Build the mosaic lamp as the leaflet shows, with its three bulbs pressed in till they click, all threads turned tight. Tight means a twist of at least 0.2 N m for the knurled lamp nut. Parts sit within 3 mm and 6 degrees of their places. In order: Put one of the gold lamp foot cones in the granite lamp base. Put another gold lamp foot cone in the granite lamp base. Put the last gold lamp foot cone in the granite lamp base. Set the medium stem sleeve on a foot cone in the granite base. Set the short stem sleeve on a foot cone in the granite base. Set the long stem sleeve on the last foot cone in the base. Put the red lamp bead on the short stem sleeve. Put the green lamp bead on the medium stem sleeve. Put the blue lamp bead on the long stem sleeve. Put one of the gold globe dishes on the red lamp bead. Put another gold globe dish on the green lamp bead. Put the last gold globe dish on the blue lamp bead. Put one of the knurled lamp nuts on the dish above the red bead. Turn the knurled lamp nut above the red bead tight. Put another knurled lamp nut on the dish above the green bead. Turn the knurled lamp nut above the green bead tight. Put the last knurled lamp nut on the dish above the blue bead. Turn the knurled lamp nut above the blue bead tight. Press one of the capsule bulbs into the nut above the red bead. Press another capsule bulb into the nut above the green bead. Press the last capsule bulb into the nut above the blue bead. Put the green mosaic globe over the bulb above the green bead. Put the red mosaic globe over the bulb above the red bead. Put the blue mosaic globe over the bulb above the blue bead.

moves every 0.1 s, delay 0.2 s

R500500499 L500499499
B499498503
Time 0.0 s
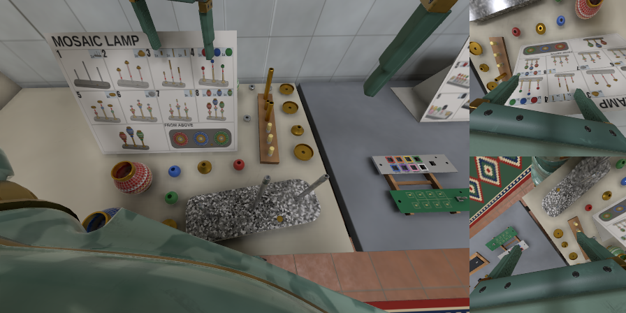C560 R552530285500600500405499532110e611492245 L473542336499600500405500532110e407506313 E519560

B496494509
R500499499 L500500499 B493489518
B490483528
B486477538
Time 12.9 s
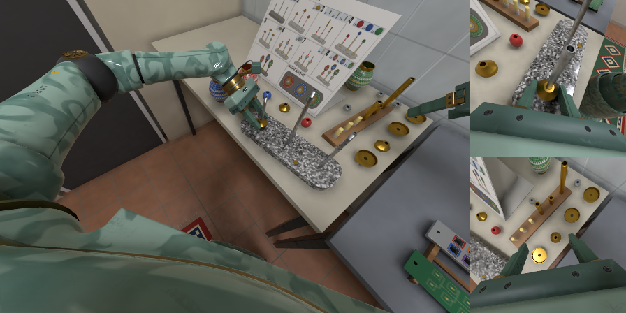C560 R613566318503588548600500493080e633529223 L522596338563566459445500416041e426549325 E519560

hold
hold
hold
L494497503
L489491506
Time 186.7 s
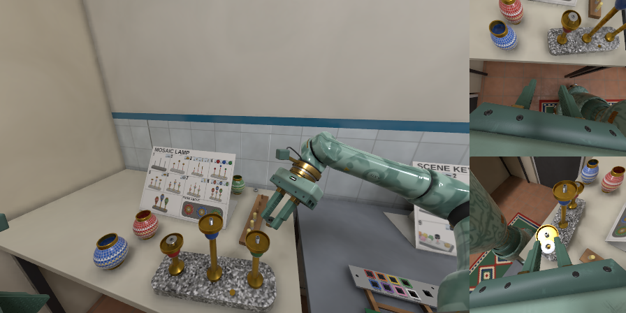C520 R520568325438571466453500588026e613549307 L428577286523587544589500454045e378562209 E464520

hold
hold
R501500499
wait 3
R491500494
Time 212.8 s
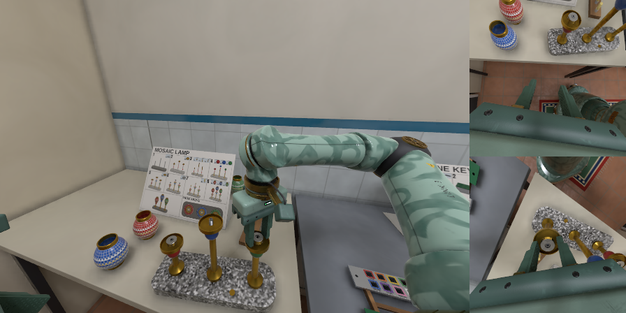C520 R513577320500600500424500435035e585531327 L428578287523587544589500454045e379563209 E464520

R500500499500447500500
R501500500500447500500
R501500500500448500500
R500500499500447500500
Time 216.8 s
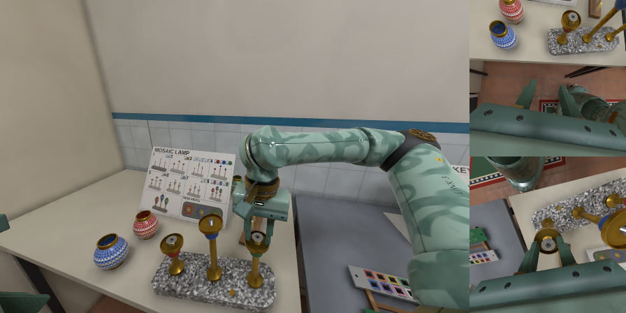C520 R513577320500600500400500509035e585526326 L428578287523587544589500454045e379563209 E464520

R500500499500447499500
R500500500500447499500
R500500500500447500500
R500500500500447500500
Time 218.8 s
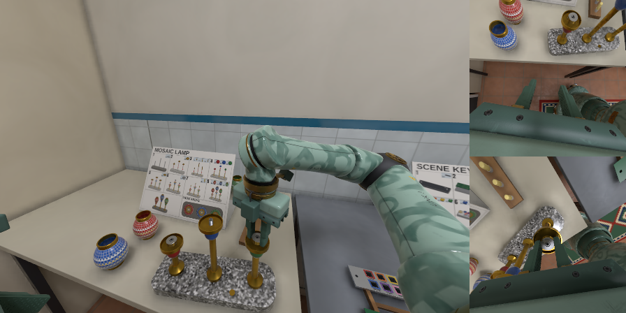C520 R513577320500600500562500422024e583538330 L428578287523587544589500454045e379563209 E464520

R501500499500553500500
R501500499500553500500
R501500499500553500500
R501500499500553500500
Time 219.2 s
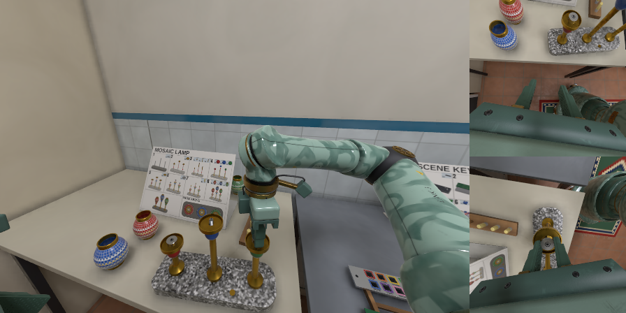C520 R513577320500600500489500401024e584534329 L428578287523587544589500454045e379563209 E464520

R501500499500553500500
R501500499500553500500
R501500499500553500500
R501500498500553500500
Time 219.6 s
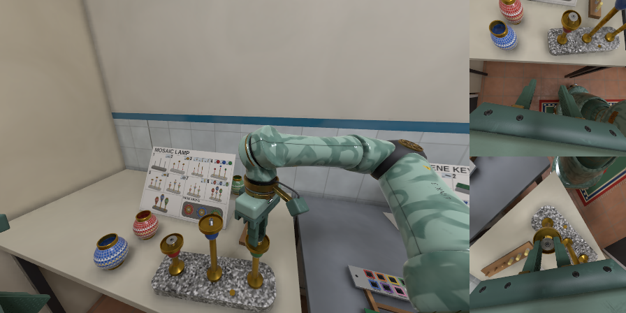C520 R513577320500600500422500438024e585530327 L428578287523587544589500454045e379563209 E464520

R501500498500553500500
R501500498500553500500
R501500498500553500500
R501500498500541500500
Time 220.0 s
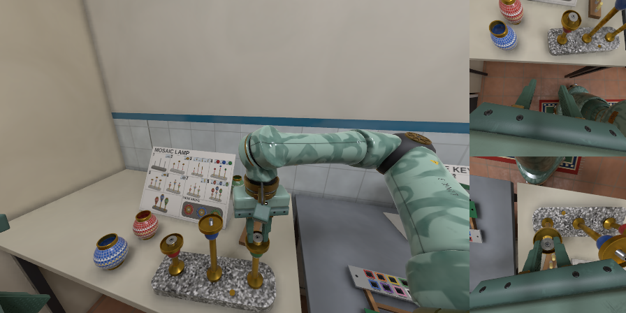C520 R513577320500600500401500512024e585526326 L428578287523587544589500454045e379563209 E464520

R501500498500520500500
hold
hold
R500500498500499500511
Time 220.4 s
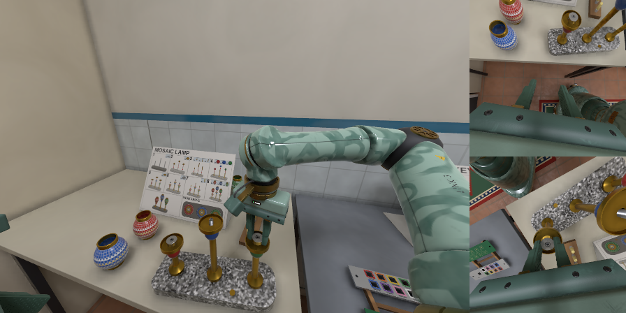C520 R513577320500600500412500548024e586524325 L428578287523587544589500454045e379563209 E464520

hold
hold
hold
R500499500500496500500
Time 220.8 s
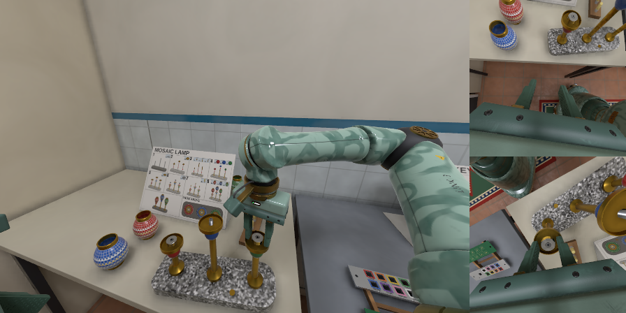C520 R513577320500600500412500548035e585524325 L428578287523587544589500454045e379563209 E464520

R500499500500478500500
R501499500500459500500
R501499500500449500500
R500500499500447500500
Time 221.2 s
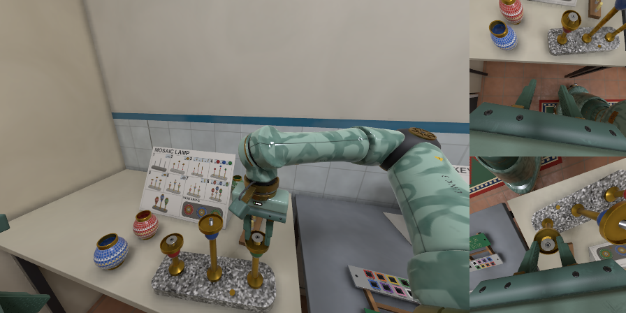C520 R513577320500600500402500519035e585526326 L428578287523587544589500454045e379563209 E464520

R500500499500447500500
R500500499500447499500
R500499500500447499500
R500499500500447500500
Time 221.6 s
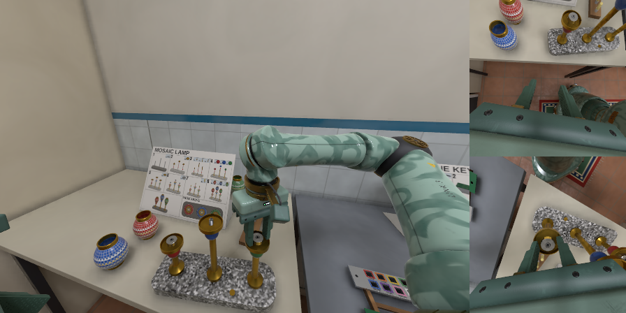C520 R513577320500600500418500443035e585530327 L428578287523587544589500454045e379563209 E464520

R500500499499447500500
R500500499500447500500
R500500499500447500500
R500500499500447500500
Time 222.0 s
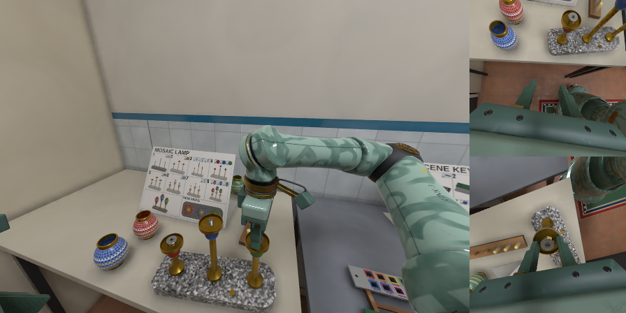C520 R513577320500600500482500402035e584534329 L428578287523587544589500454045e379563209 E464520

R500500500500448500500
R500499500500447500500
R500499499500447500500
R500500499500451500465
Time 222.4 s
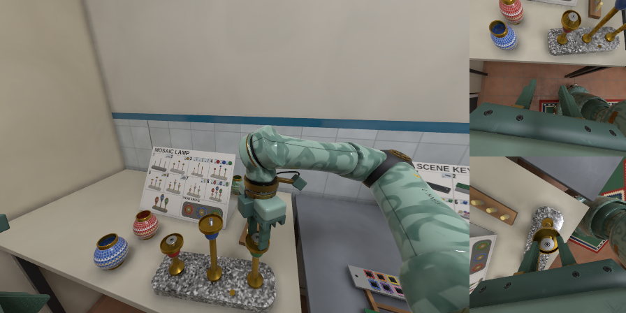C520 R513577320500600500557500418035e583538330 L428578287523587544589500454045e379563209 E464520

R501500499500469500500
hold
hold
R500500499500504500500
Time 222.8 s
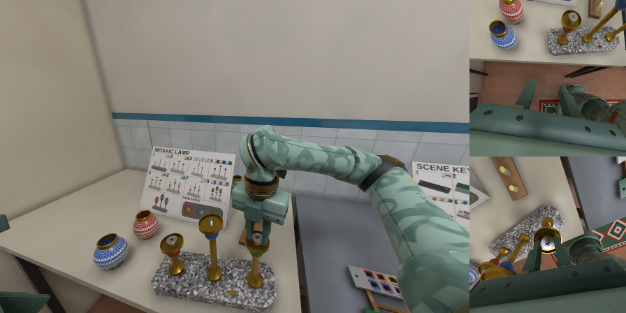C520 R513577320500600500588500453024e582541330 L428578287523587544589500454045e379563209 E464520

R500500499501522500500
R500500499501541500500
R501500499500551500500
R501500499500553500500
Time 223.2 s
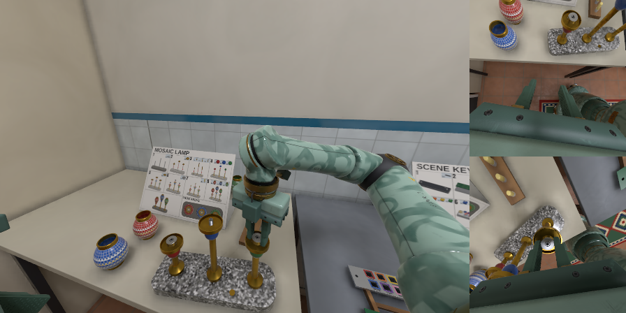C520 R513577320500600501569501428024e583539330 L428578287523587544589500454045e379563209 E464520

R501500499500554500500
R501500499500553500500
R501500499500553500500
R501500499500553500500
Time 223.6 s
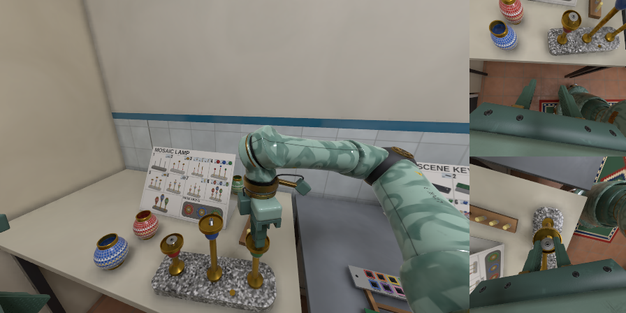C520 R513577320500600500498500400024e584535329 L428578287523587544589500454045e379563209 E464520

R501500499500553500500
R501500499500554500500
R501500498500554500500
R501500498500554500500
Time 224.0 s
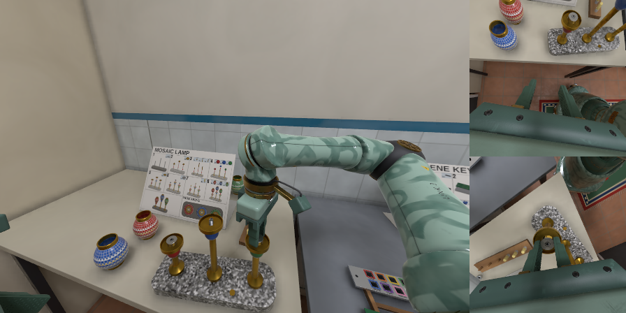C520 R513577320500600500428500430024e584531327 L428578287523587544589500454045e379563209 E464520

R501500498500553500500
R501500498500553500500
R501500498500554500500
R501500498500550500500
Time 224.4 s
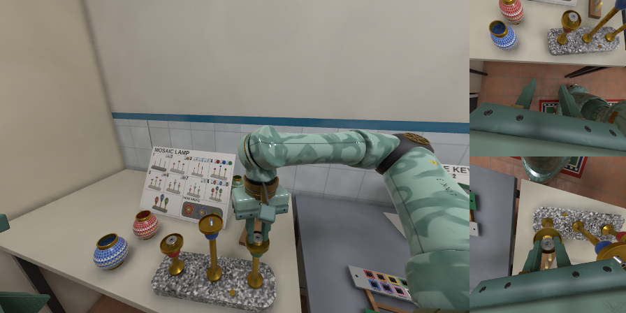C520 R513577320500600500400500501024e585526326 L428578287523587544589500454045e379563209 E464520

R501500498500531500500
R501500498500512500500
hold
hold
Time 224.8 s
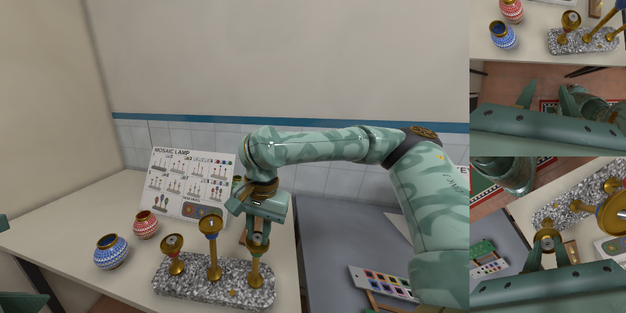C520 R513577320500600500412500547024e585524325 L428578287523587544589500454045e379563209 E464520

R500500498500500500511
hold
hold
hold
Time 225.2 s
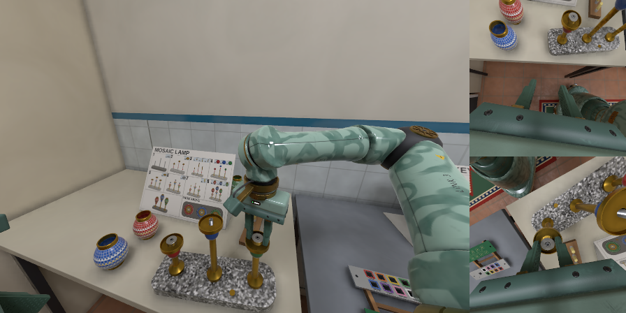C520 R513577320500600500412500548035e585524325 L428578287523587544589500454045e379563209 E464520

R501499500500496500500
R500499500500477500500
R500499500500456500500
R500499499500445500500
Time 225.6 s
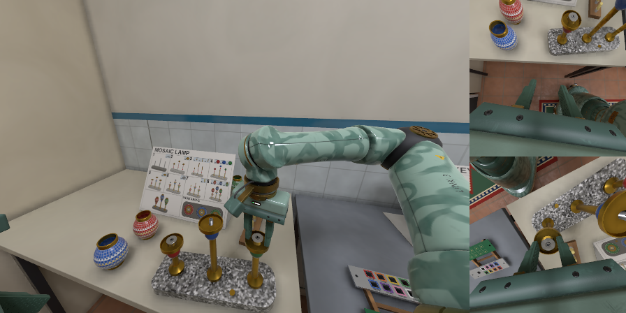C520 R513577320500600500406500535035e585525325 L428578287523587544589500454045e379563209 E464520

R500500499500444500500
R500500499499444500500
R500500500499444500500
R500499500500443500500
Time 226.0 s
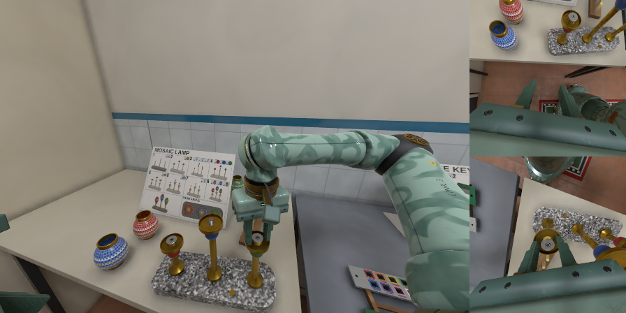C520 R513577320500600500410500456035e585529327 L428578287523587544589500454045e379563209 E464520

R500499499500444500500
R500500499500444500500
R500500500500445500500
R500500499500444500500
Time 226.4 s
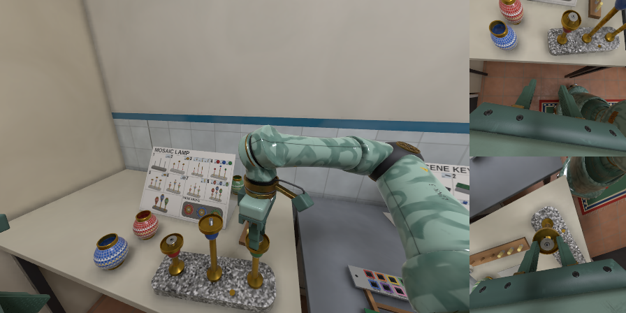C520 R513577320500600500473500404035e584534328 L428578287523587544589500454045e379563209 E464520

R500500499500444500500
R500500499500444500500
R500499499500448500465
R500499500500467500500
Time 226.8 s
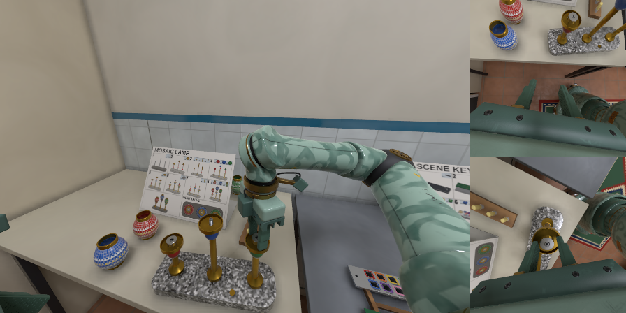C520 R513577320500600500553500415035e583538330 L428578287523587544589500454045e379563209 E464520

R501500500500488500500
hold
R501500500500504500500
R501500500500524500500
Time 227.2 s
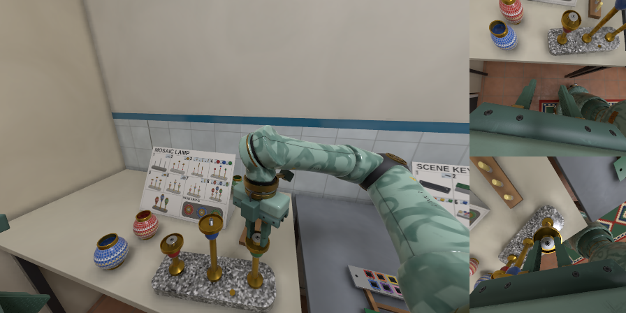C520 R513577320500600500575500434026e583540330 L428578287523587544589500454045e379563209 E464520

R501500500500545500500
R501500500500556500500
R501500500500558499500
R502500499500559499500
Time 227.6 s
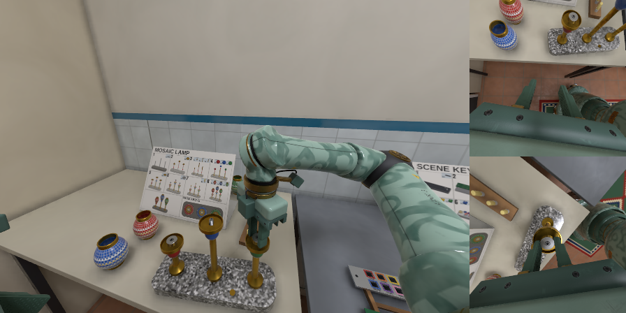C520 R513577320499600500531500405026e584537329 L428578287523587544589500454045e379563209 E464520

R502500499500558500500
R502500499500558500500
R502500499500559499500
R502500498500559499500
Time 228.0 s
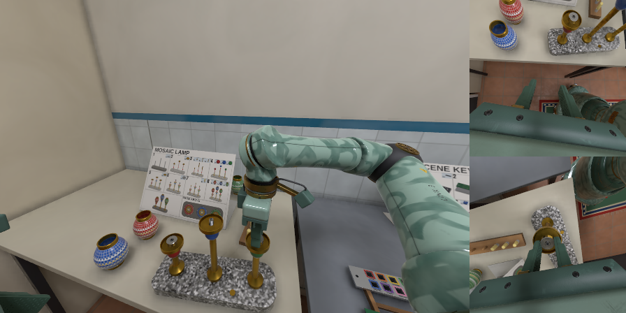C520 R513577320499600500449500414026e585532328 L428578287523587544589500454045e379563209 E464520

R502500498500555499500
R502500498500534500500
R501500498500513500500
R501500498
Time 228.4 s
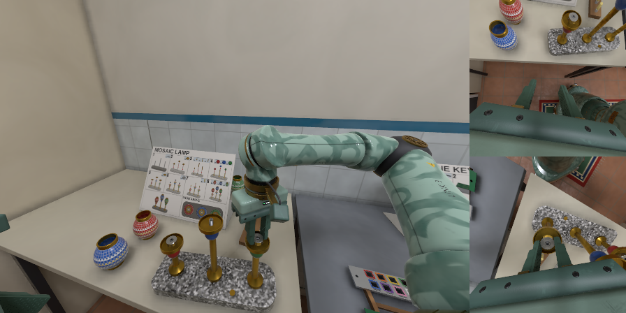C520 R513577320500600501405500468026e585529326 L428578287523587544589500454045e379563209 E464520

R501500498499502499500
hold
hold
R501500498500514500500
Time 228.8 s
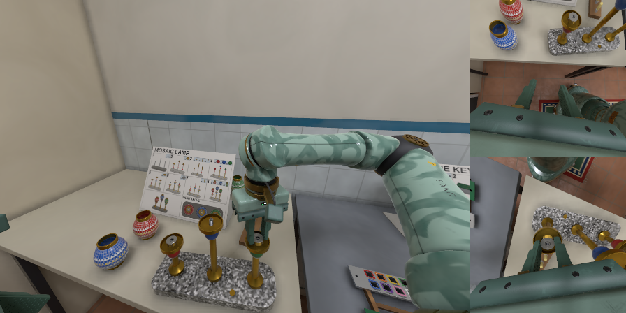C520 R513577320500600500404500470026e585528326 L428578287523587544589500454045e379563209 E464520

R501500498500524500500
R501500499500518500500
hold
R501500500500502500500
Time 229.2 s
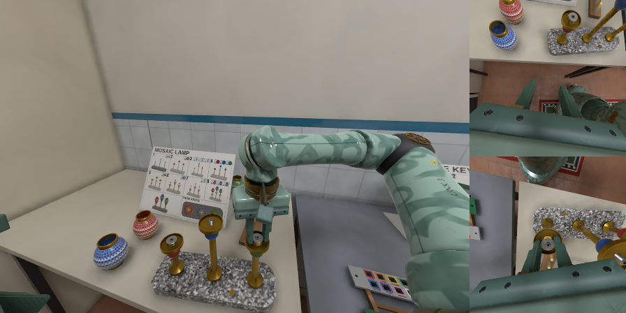C520 R513577320500600500400500492026e585527326 L428578287523587544589500454045e379563209 E464520

hold
hold
R500500500500513500500
R500500500500523500500
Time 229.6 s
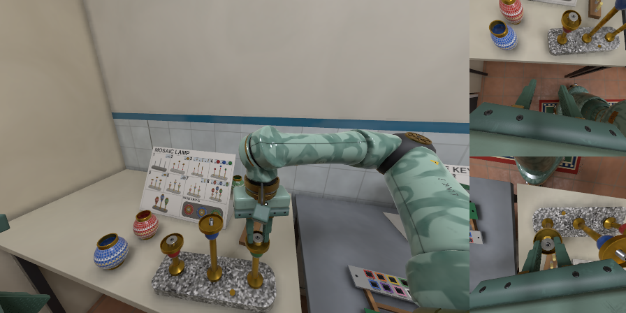C520 R513577320500600500400500494025e585527326 L428578287523587544589500454045e379563209 E464520

R501500499500517500500
R501500499500506500500
hold
hold
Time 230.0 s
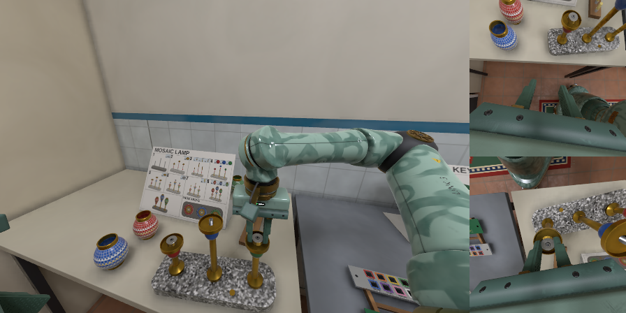C520 R513577320500600500401500516024e586526326 L428578287523587544589500454045e379563209 E464520

R501500499500513500500
R501500499500524500500
R501500500500519500500
hold
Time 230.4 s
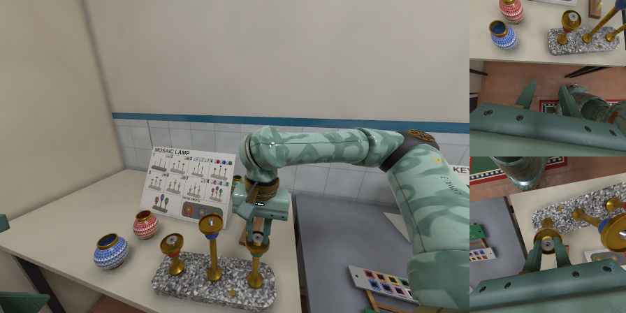C520 R513577320500600500405499532024e586525325 L428578287523587544589500454045e379563209 E464520

hold
R501500500500502499512
hold
R500499500500501500500
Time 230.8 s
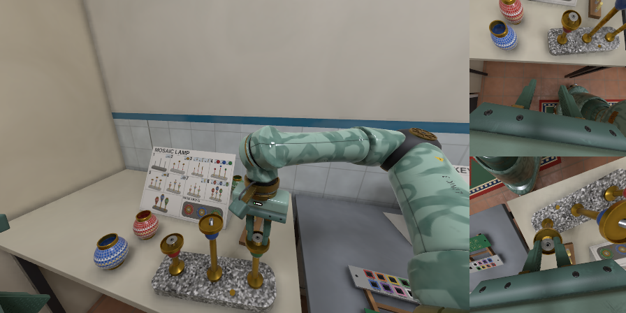C520 R513577320500600500407500537036e586525325 L428578287523587544589500454045e379563209 E464520

R500499499
hold
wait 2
R500489501499496500513
R501480504499490500500
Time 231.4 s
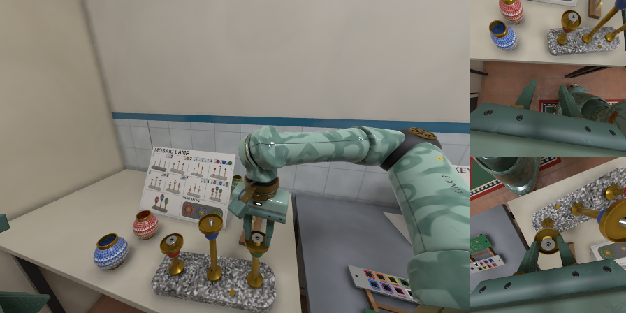C520 R513577320500600500407500538036e585525325 L428578287523587544589500454045e379563209 E464520

R502483513498477501500
R504493524497465500500
R507503534497459500500
R509510541497457500500
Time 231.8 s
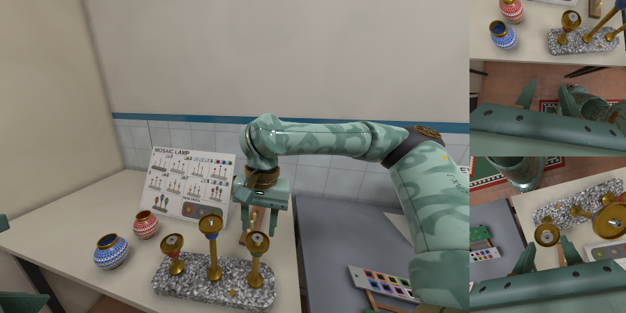C520 R514571324499600498401500514049e586526325 L428578287523587544589500454045e379563209 E464520

R511515545498456499500
R512517547498456498500
R514518549497456497500
R515519549497457496500
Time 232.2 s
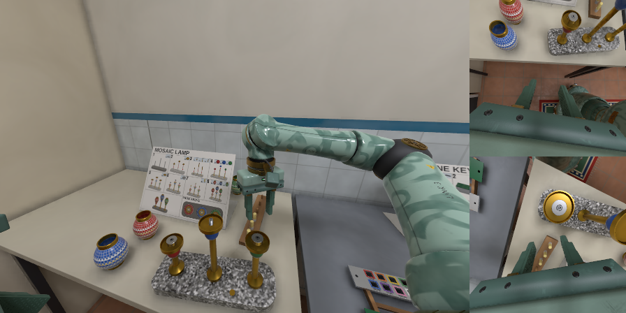C520 R517575342503600494412499452049e585533328 L428578287523587544589500454045e379563209 E464520

R516520550498457495500
R516520550498458494500
R516519551499458492500
R516519552500458491500
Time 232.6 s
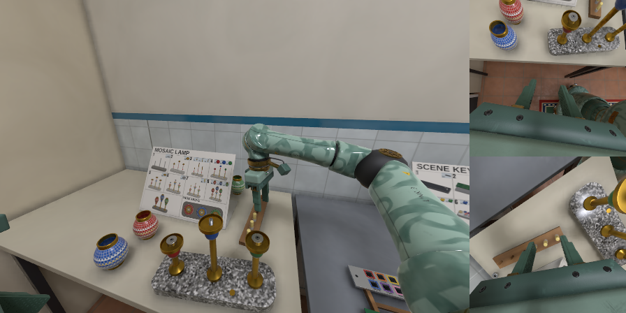C520 R524583363513599493457499410049e578540332 L428578287523587544589500454045e379563209 E464520

R516518551501459490500
R515517551503460489500
R513516551505461489500
R510515550506462489500
